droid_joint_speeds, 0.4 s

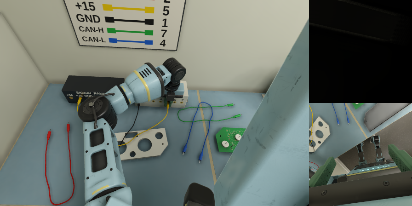R joints 165 2 -76 71 -50 115 -97, 366 29 438, 0 0 -100, 0 -100 0, 110. L joints 110 45 -74 84 81 -96 57, 590 308 50, 1 -1 -100, 34 -94 1, 11. Torso joints 353. Base. Camera 117 225 662, 58 18 -79, 36 -93 5

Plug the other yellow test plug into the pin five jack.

[-0.01, -0.01, -0.01, -0.02, -0.01, 0.00, -0.01, 0.00, 0.00, 0.00, 0.00, -0.02, 0.01, 0.00, -0.01, 0.73, 0.000, -0.002, 0.000, 0.001]
